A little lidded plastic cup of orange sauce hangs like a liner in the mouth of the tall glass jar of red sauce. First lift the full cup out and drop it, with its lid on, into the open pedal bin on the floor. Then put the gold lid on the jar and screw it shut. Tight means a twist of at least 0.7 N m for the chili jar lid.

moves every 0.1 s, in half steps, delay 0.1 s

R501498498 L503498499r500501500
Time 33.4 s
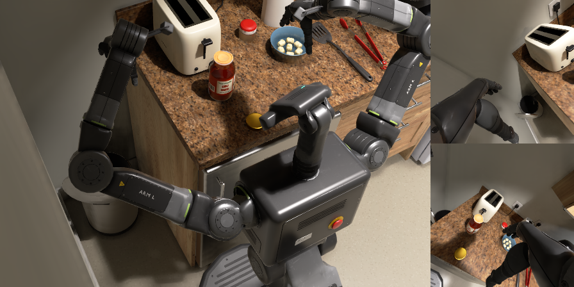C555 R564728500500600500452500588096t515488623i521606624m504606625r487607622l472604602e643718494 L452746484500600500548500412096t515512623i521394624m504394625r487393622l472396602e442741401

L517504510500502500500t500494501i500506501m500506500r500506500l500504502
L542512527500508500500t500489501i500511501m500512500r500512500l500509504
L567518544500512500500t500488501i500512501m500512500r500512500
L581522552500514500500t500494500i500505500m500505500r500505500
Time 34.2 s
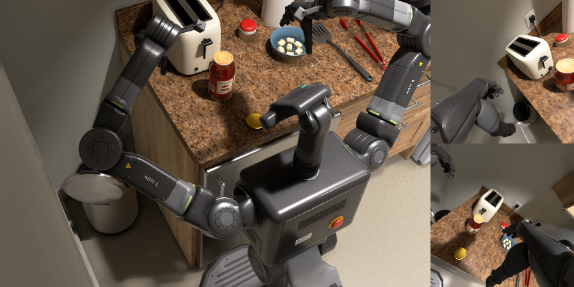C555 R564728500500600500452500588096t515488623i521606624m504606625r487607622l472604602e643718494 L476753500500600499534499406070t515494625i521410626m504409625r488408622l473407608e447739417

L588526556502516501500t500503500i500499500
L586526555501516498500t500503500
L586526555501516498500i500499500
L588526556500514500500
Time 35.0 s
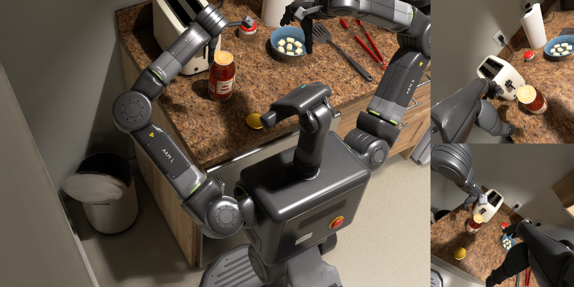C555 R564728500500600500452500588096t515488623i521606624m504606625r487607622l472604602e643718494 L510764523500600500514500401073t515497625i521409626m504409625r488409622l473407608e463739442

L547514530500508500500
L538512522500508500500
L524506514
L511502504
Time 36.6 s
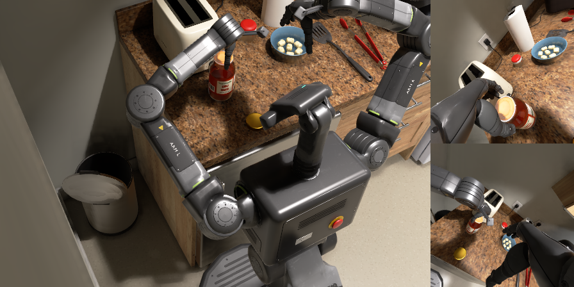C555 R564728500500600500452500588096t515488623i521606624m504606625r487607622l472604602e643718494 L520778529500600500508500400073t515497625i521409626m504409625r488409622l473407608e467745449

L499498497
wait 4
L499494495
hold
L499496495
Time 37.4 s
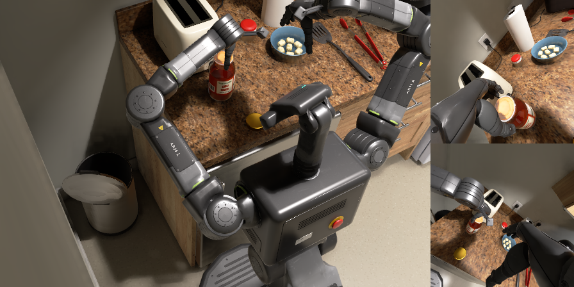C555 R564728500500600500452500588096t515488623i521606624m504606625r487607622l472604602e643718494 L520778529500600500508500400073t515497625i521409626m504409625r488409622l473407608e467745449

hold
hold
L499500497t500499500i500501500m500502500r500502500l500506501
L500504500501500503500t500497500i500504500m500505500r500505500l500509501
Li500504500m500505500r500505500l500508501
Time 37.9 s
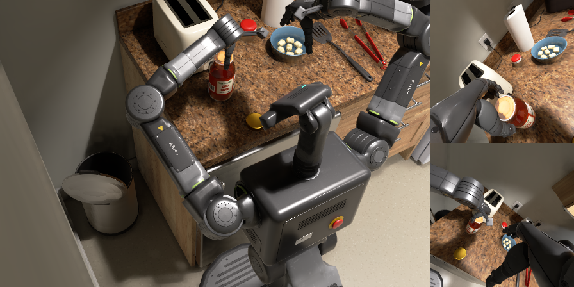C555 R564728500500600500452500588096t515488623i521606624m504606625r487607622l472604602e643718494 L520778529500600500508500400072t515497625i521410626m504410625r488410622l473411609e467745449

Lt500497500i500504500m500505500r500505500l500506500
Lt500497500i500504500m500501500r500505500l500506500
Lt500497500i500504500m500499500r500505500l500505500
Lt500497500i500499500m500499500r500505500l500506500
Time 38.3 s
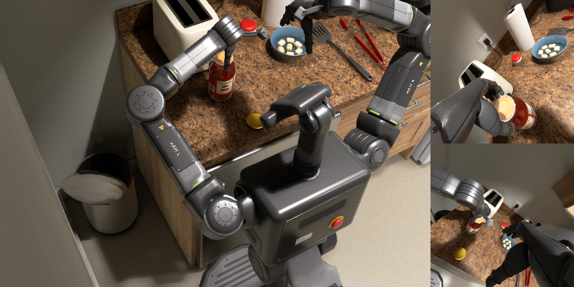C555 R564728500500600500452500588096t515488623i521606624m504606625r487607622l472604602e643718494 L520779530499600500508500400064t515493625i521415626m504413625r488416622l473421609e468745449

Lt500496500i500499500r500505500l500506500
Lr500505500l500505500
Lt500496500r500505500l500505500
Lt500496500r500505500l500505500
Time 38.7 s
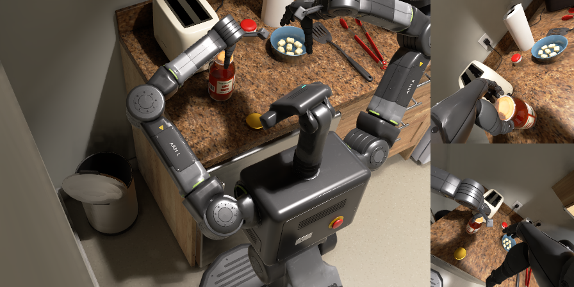C555 R564728500500600500452500588096t515488623i521606624m504606625r487607622l472604602e643718494 L520779530499600500508500400061t515489625i521413626m504412625r488423622l473427609e468745449

Lt500496500r500505500l500505500
Lt500500499r500502500l500501501
Lt500496500i500502500m500501500r500493500l500485500
Lt500494499i500503500m500502500
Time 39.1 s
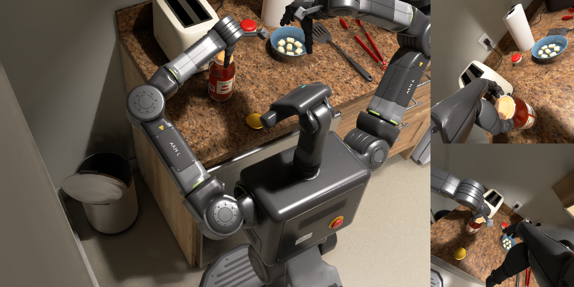C555 R564728500500600500452500588096t515488623i521606624m504606625r487607622l472604602e643718494 L520778530499600500508500400060t515488624i521413626m504412625r487425622l473431610e468745449

Lt500493500i500504500m500503500r500495500
Ll500498500
Lt500494500i500504500m500503500r500501500
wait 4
L499500497
hold
hold
Lt500497500i500502500m500501500
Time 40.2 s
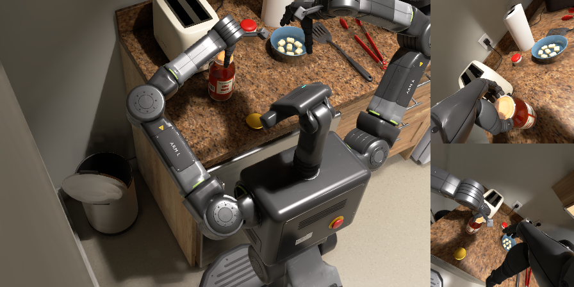C555 R564728500500600500452500588096t515488623i521606624m504606625r487607622l472604602e643718494 L520779530499600500508500400060t515488625i521413625m504412626r488419622l472416610e468745449

Lt500499500i500501500m500501500
Lt500501500i500499500m500499500r500499500l500499500
Lt500502500i500498500m500498500r500498500l500498500
Lt500502500i500497500m500497500r500497500l500497500
Lt500503500i500497500m500497500r500496500l501499500
Lt500504500r500495500l500496500
Lt500505500i500501500m500501500r500494500l501498500
L499498497t500504500i500501500m500502500r500496500
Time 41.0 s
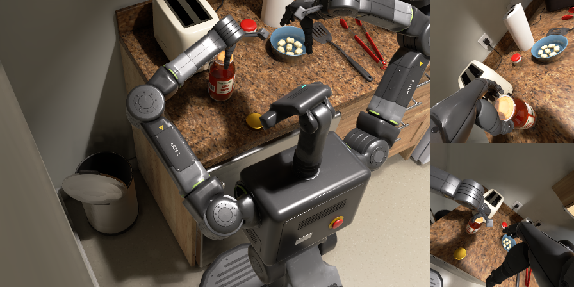C555 R564728500500600500452500588096t515488623i521606624m504606625r487607622l472604602e643718494 L520779530499600500508500400067t515492625i521411625m504410626r487413622l473412610e468745449

L499500497l500497499
Ll499497499
hold
Ll500499500
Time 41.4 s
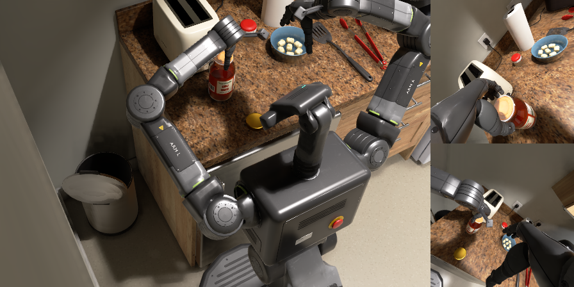C555 R564728500500600500452500588096t515488623i521606624m504606625r487607622l472604602e643718494 L520779530499600500508500400068t515494625i521412625m504411626r487411622l472409609e468745449

L500498496l500501500
Ll501500500
Lt500499500i500502500m500503500r500502500l500503500
L499498497t500497500i500505500m500505500r500504500l500506500
L499500497m500505500r500504500
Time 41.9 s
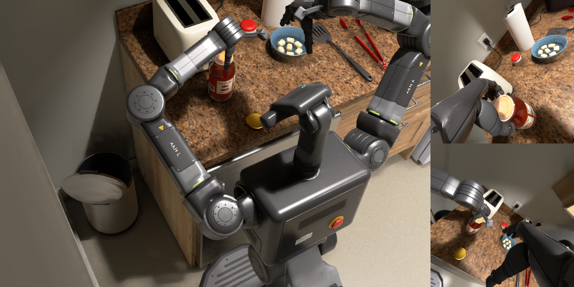C555 R564728500500600500452500588096t515488623i521606624m504606625r487607622l472604602e643718494 L520779530499600500508500400065t515493625i521414625m504413626r487413622l473414609e467745449

Lt500497500i500505500m500500499r500505500l500506500
Lt500497500i500499500r500505500l500506500
Lt500497500m500498500r500505500l500506500
Lt500497500r500505500l500506500
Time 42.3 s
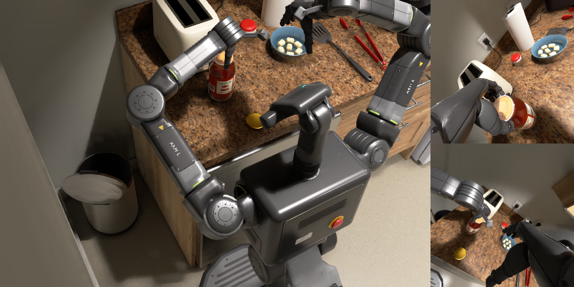C555 R564728500500600500452500588096t515488623i521606624m504606625r487607622l472604602e643718494 L520780530499600500508500400062t515490625i521414625m504413625r488419622l473422609e467745449

Lt500497500r500505500l500506500
Lt500496500r500501500l500506500
Ll500505500
Lt500498500i500502500m500501500r500497500l500489500
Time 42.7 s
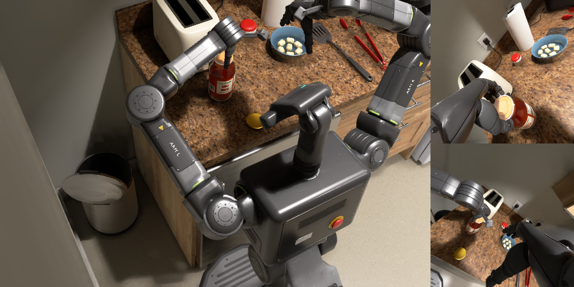C555 R564728500500600500452500588096t515488623i521606624m504606625r487607622l472604602e643718494 L520780530499600500508500400060t515487625i521414625m504412625r487421622l473429609e467745449

Lt500495499i500504500m500502500
Lr500499500
Lt500494499i500504500m500503500r500501500l500498500
Li499504500l500501500
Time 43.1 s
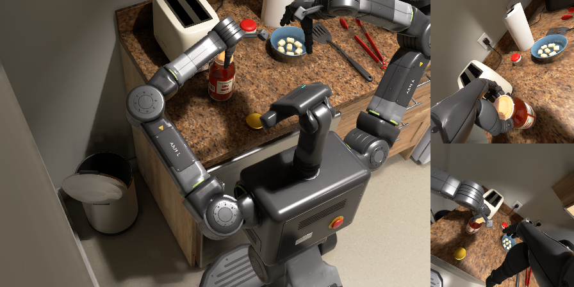C555 R564728500500600500452500588096t515488623i521606624m504606625r487607622l472604602e643718494 L520780530499600500508500400058t515487624i521415625m504413626r487419622l472418609e467745449

Lt500494500
Lr500501499
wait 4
Lt500495500i500503500
Lt500498500i500501500m500501500
Lt500501500i500499500m500499500r500499500
Lt500501500i500498500m500498500r500498500l500498500
Lt500502500i500498500m500498500r500497500l500497500
Lt500503500i500497500m500497500r500497500l500497500
Lt500503500r500497500l500497500
Lt500505500i500499500m500499500r500494500l500495500
Lm500502500
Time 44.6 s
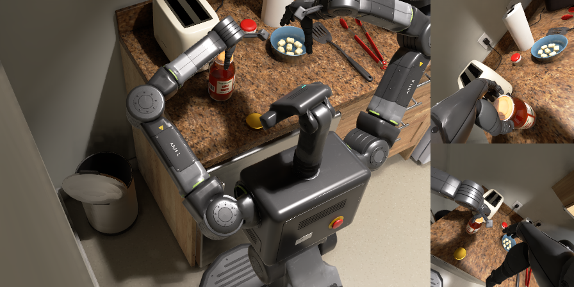C555 R564728500500600500452500588096t515488623i521606624m504606625r487607622l472604602e643718494 L520780530499600500508500400066t515491625i521411625m504410626r487415621l472412609e467745449

L499500497t500503500i500501500
Ll500499500
hold
hold
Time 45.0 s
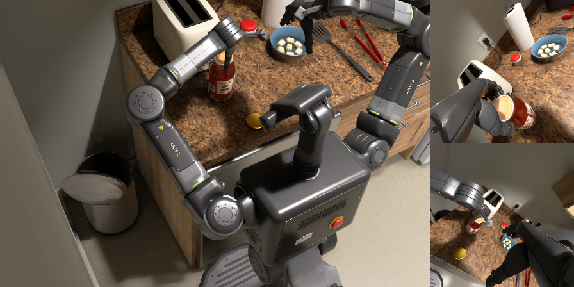C555 R564728500500600500452500588096t515488623i521606624m504606625r487607622l472604602e643718494 L520780530499600500508500400068t515494625i521412625m504412626r487411621l472410609e467745449

L499500497t500498500i500503500m500503500r500504500l500502500
Lt500496500i500505500m500505500r500506500l500504500
Li500505500m500505500l500503500
Lt500496500i500505500m500505500r500505500l500500499
L499498495t500497500i500499500m500500499r500505500l499498498
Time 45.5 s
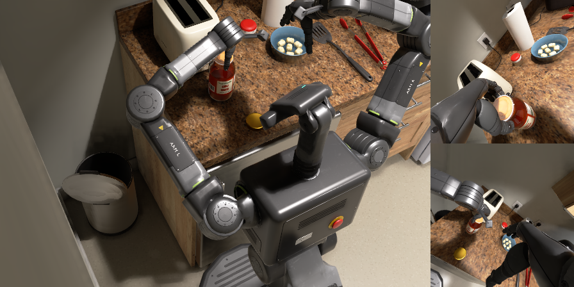C555 R564728500500600500452500588096t515488623i521606624m504606625r487607622l472604602e643718494 L520780530499600500508500400059t515490625i521417625m504416626r487418621l473417611e467746449

Lt500496500i500499500r500505500l499497498
Lt500496500r500505500l499493498
Lt500496500r500501500
L499498497t500500499r500499500l500498500
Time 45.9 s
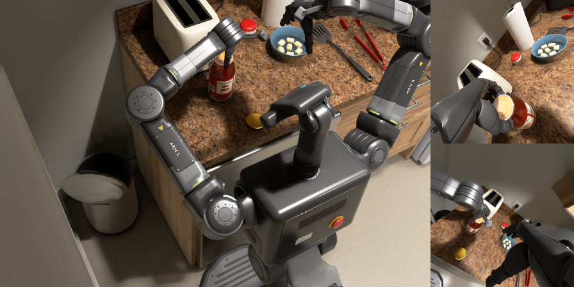C555 R564728500500600500452500588096t515488623i521606624m504606625r487607622l472604602e643718494 L520780530499600500508500400057t515487625i521415625m504415625r487421621l472410609e467746449

Lt500496499i500503500m500502500
Lt500495499i500504500r501500500
Lt500494500i500504500
Lt500494500i500504500m500503500
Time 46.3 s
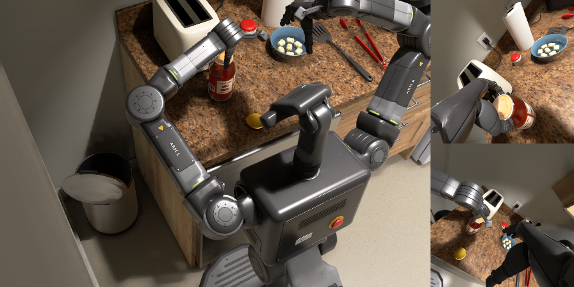C555 R564728500500600500452500588096t515488623i521606624m504606625r487607622l472604602e643718494 L520780530499600500508500400055t515486624i521416625m504415625r488420621l472411609e467746449

Lr500501500
hold
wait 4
L500478496
L499456497
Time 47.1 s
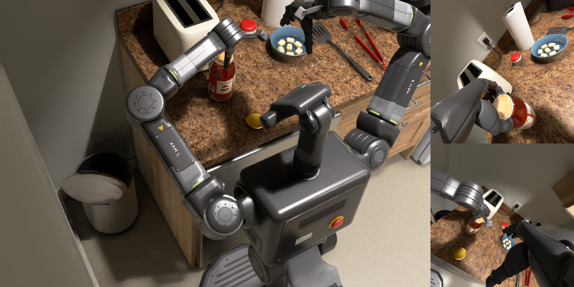C555 R564728500500600500452500588096t515488623i521606624m504606625r487607622l472604602e643718494 L520780530499600500508500400055t515486624i521416625m504416625r488420621l472411609e467745449

L495432497
L483426497500496500500
L449442496500484500500
L414470496502472501500
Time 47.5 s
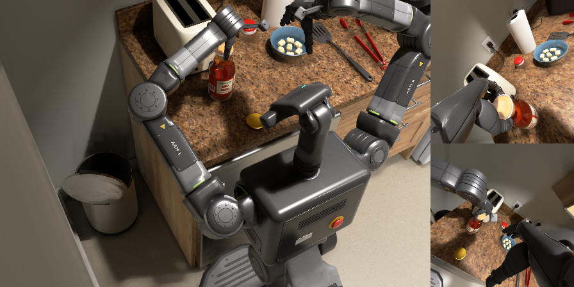C555 R564728500500600500452500588096t515488623i521606624m504606625r487607622l472604602e643718494 L518768530499600500510500400054t515486624i521417625m504416625r488421621l472411609e469740447

L390492494502462501500e466494466
L387504495502460501500e466498466
L389516496502460501500e469502470
L394522496503462502500e470508476
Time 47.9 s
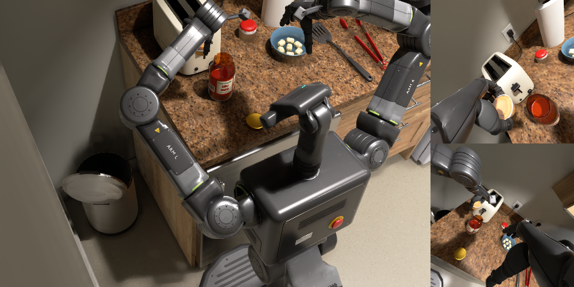C555 R564728500500600500452500588096t515488623i521606624m504606625r487607622l472604602e643718494 L497767529499600501535501406054t515486624i521417625m504416625r488421621l472411609e462739441

L396528495503462502500
L396532495502460504500
L396536495501460503500
L398536496502462501500
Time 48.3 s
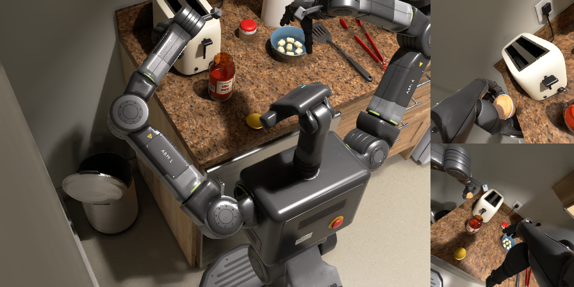C555 R564728500500600500452500588096t515488623i521606624m504606625r487607622l472604602e643718494 L475773529497600502559503419054t515486624i521417625m504416625r488421621l472411609e457742437

L398536496502462501500
L398538496502462504500
L397538498502460504500
L398538496502460501500
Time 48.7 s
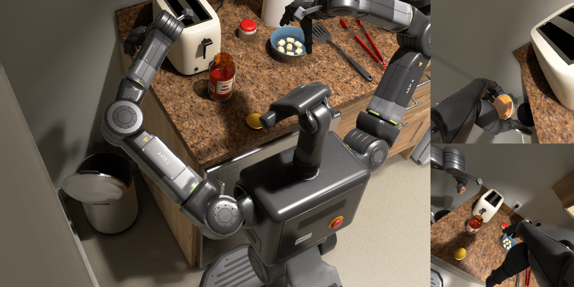C555 R564728500500600500452500588096t515488623i521606624m504606625r487607622l472604602e643718494 L454781528496600502578505438054t515486624i521417625m504416625r488421621l472411609e454747436

L400540497502462501500
L403542497502462504500
L407552497502462504500
L413560498502462504500
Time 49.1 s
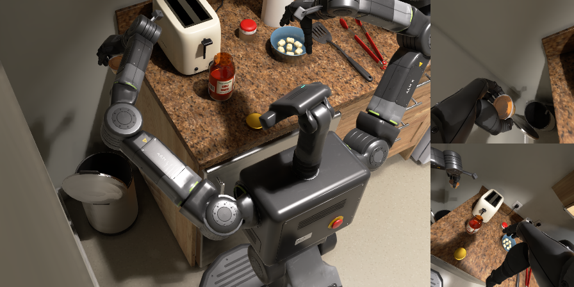C555 R564728500500600500452500588096t515488623i521606624m504606625r487607622l472604602e643718494 L434790528494600502592506462054t515486624i521417625m504416625r488421621l472411609e454752439

L420572498502464501500
L432580497502472501500
L444592497502484501500
L454600496
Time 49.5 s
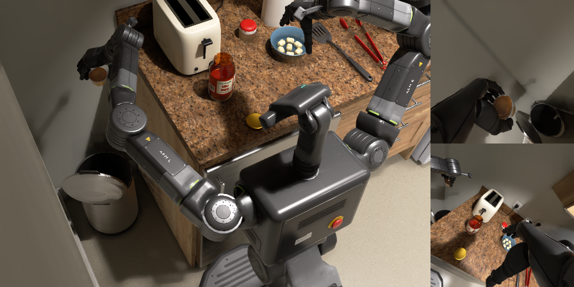C555 R564728500500600500452500588096t515488623i521606624m504606625r487607622l472604602e643718494 L418806528494600501598507483054t515486624i521417625m504416625r488421621l472411609e456762444

L469606498
L480608498
L491610499
L498610499
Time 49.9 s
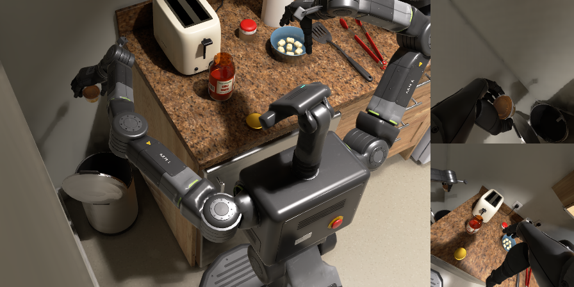C555 R564728500500600500452500588096t515488623i521606624m504606625r487607622l472604602e643718494 L412828528493600501599507484054t515486624i521417625m504416625r488421621l472411609e456773446

L501608498
L501602498
L501592498
L501580498
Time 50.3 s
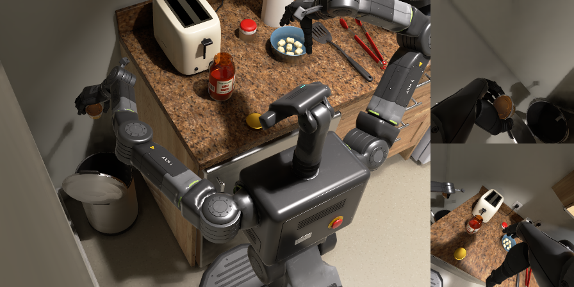C555 R564728500500600500452500588096t515488623i521606624m504606625r487607622l472604602e643718494 L412850528493600501599507484054t515486624i521417625m504416625r488421621l472411609e460785449

L501564498
L501550498
L499526497
L501508498
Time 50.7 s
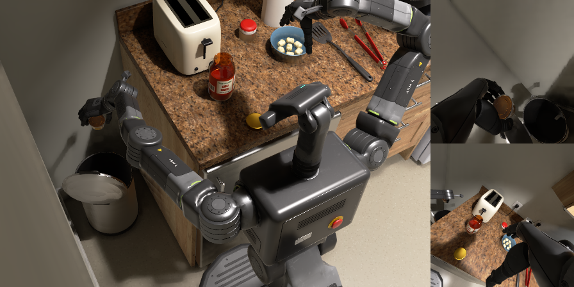C555 R564728500500600500452500588096t515488623i521606624m504606625r487607622l472604602e643718494 L412863528493600501599507484054t515486624i521417625m504416625r488421621l472411609e466793452

hold
hold
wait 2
L503496499
hold
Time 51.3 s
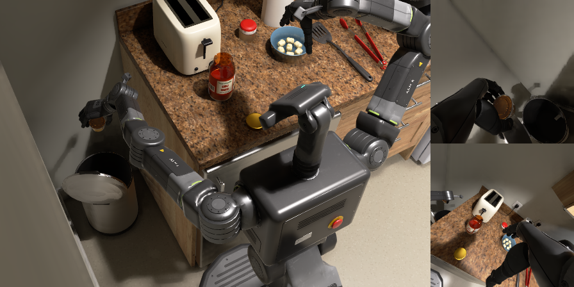C555 R564728500500600500452500588096t515488623i521606624m504606625r487607622l472604602e643718494 L412864528493600501599507484054t515486624i521417625m504416625r488421621l472411609e466793452

hold
hold
L501498498
R501504498e493512512 L501506498e504508505
R500516500e485530526 L502516497e496516502
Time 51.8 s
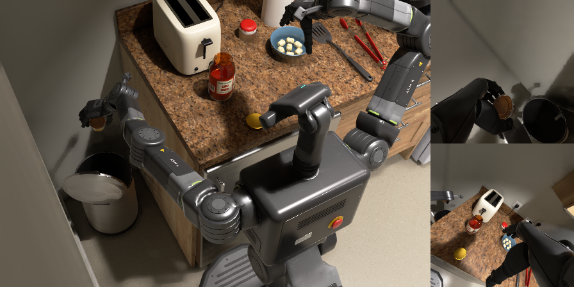C555 R564729500500600500452500588096t515488623i521606624m504606625r487607622l472604602e643719495 L412864528493600502599507484054t515486624i521417625m504416625r488421621l472411609e466793452

R499528502e478546534 L501530498e482524499
R499538502498500499500e474556536 L499540497500498500500e471532497
R497548501e474562536 L499550497e473540498
R498552499e477562535 L498550499498500499500e477542500
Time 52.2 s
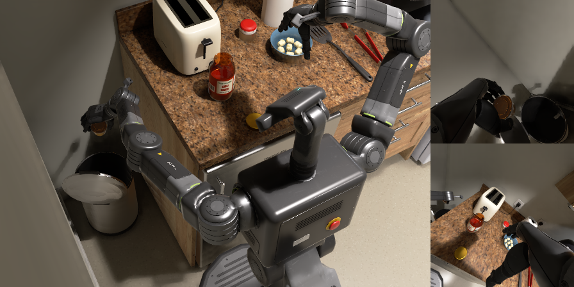C555 R563737501500600499452501588096t515488623i521606624m504606625r487607622l472604602e638730502 L412873528493600501599507485054t515486624i521417625m504416625r488421621l472411609e462800452

R499550497e481560528 L501550498e474542501
R501544498e486552520 L502546497e467540497
R501540498e490546513 L501542498e467538497
R501542498e494544510 L501542498e469540498
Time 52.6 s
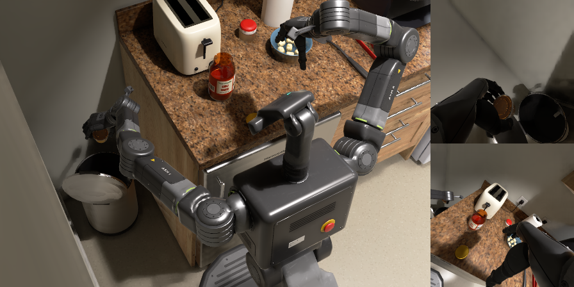C555 R563747501500600499452501588096t515488623i521606624m504606625r487607622l472604602e636741507 L412883528493600500599507485054t515486624i521417625m504416625r488421621l472411609e456808451

R500542500e495542509 L501540498e469540498
R500542500498500499500e498542508 L501542498e470542499
R501540498e497542505 L499540497e472542500
R501538498e497540505 L501540498e472542500
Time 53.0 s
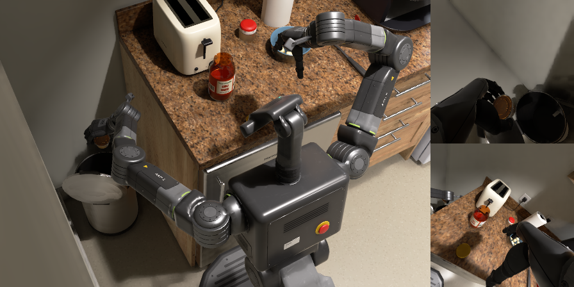C555 R563756502501600498452502588096t515488623i521606624m504606625r487607622l472604602e635749508 L412893528493600500599506485054t515486624i521417625m504416625r488421621l472411609e449816450

R501540498e497542505 L501538498e472542500
R501542498e497542505 L501540498498500499500e472546500
R500542500e497544505 L501542498e472548500
R494554510497500498500e493552517 L501544498e472550500
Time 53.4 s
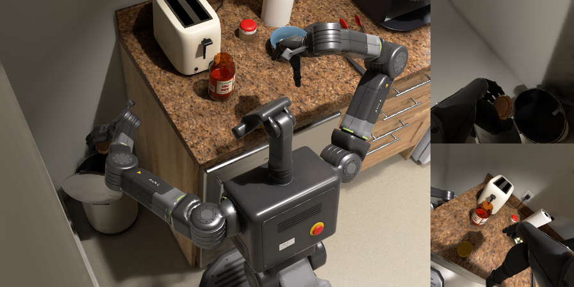C555 R563765502501600498452502588096t515488623i521606624m504606625r487607622l472604602e635758509 L412902528494600500599506485054t515486624i521417625m504416625r488421621l472411609e443825450

R487566522495500497500e486560529 L501542498e472550500
R482572531491500495500e480566535 L500538500e472548500
R481580537490500494500e477572540 L500538500e470550499
R479586541490500494500e476578546 L501538498502500501500e470554499
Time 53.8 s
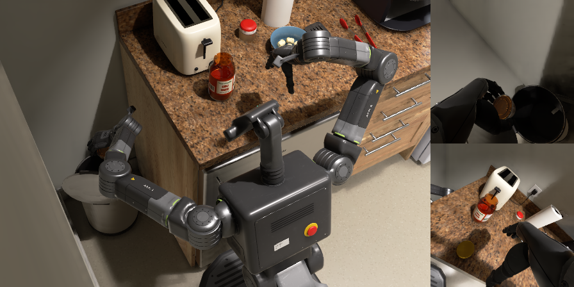C555 R559780508504600493452508588096t515488623i521606624m504606625r487607622l472604602e631771515 L412911528494600499599506485054t515486624i521417625m504416625r488421621l472411609e437835450

R480588539490500494500e476580546 L501534498e471556497
R482578536490500497500e476576541 L501528498e471554497
R487564527492500498500e475568534 L500518500e471552497
R490542517495500497500e481548524 L500506500502500501500e479538497
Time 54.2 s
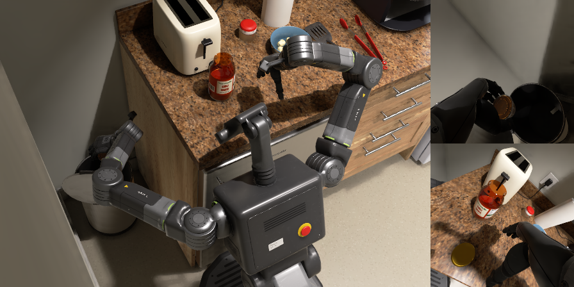C555 R556796516507599486453516587096t515488623i521606624m504606625r487607622l472604602e627786523 L412917528493600500599507485054t515486624i521417625m504416625r488421621l472411609e431846448

R496518507e488522512 L500494500e489520498
R501502498
hold
hold
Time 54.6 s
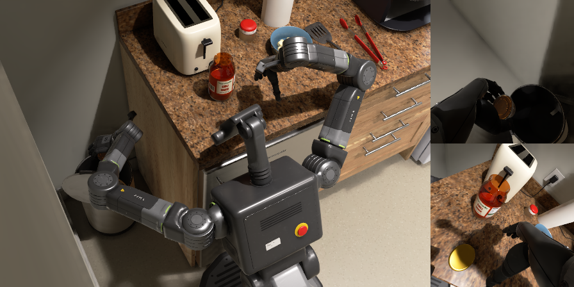C555 R555798516508599485453516587096t515488623i521606624m504606625r487607622l472604602e626788524 L412916528493600501599507485054t515486624i521417625m504416625r488421621l472411609e429847447

hold
hold
L501498498
hold
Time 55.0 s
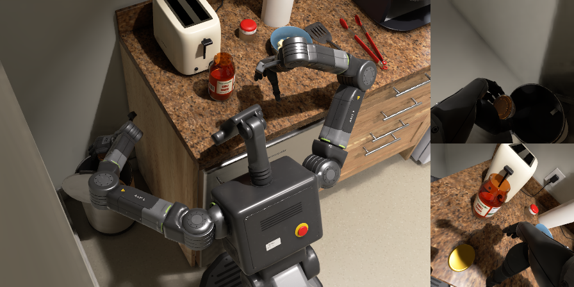C555 R555799517508599485453517587096t515488623i521606624m504606625r487607622l472604602e626789524 L412917528493600501599507485054t515486624i521417625m504416625r488421621l472411609e429848448

hold
L499528497503496499500
L498560496504490500500
L496586495504488500500
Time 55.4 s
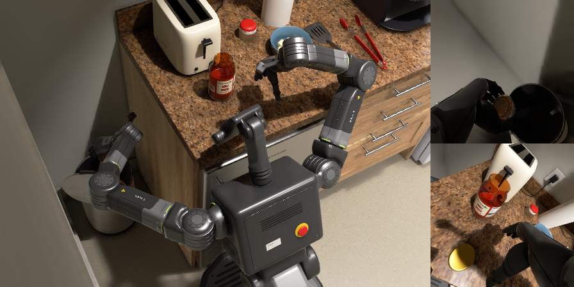C555 R555799516508599485453517587096t515488623i521606624m504606625r487607622l472604602e626789525 L411922528493600502599507488054t515486624i521417625m504416625r488421621l472411609e430851448

L496592495505486499500
L494594494505486499500
L494592494505486499500
L495594493504488500500
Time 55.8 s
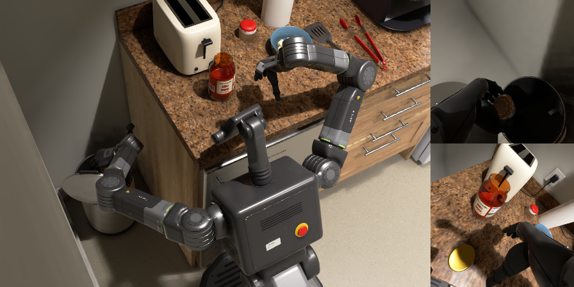C555 R555799516508599485453517587096t515488623i521606624m504606625r487607622l472604602e626789525 L410942527494600505600506498054t515486624i521417625m504416625r488421621l472411609e435861452

L499594495503492499500
L500596496
L500592496502498501500
L503588495
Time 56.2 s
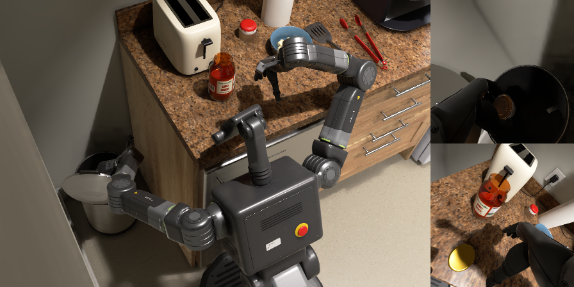C555 R555799517508599485453517587096t515488623i521606624m504606625r487607622l472604602e626789525 L409962527494600506600506502054t515486624i521417625m504416625r488421621l472411609e442873457

L505582496
L503570495
L502558497
L502542497
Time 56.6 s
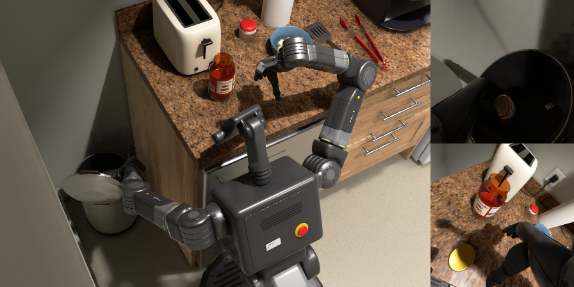C555 R555799517508599485453517587096t515488623i521606624m504606625r487607622l472604602e626789525 L410977526494600506600506502054t515486624i521417625m504416625r488421621l472411609e454883461

L504530498
L502514497
hold
hold
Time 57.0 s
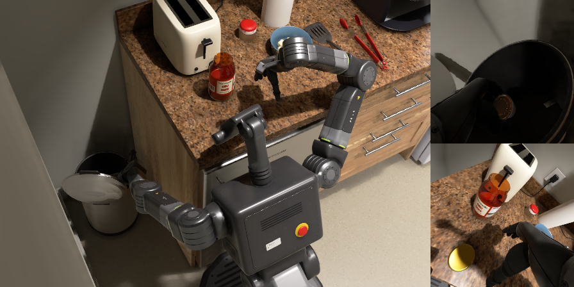C555 R555799517508599485453517587096t515488623i521606624m504606625r487607622l472604602e626789525 L410981526494600506600506502054t515486624i521417625m504416625r488421621l472411609e461887464

hold
hold
L502496497
L503494495
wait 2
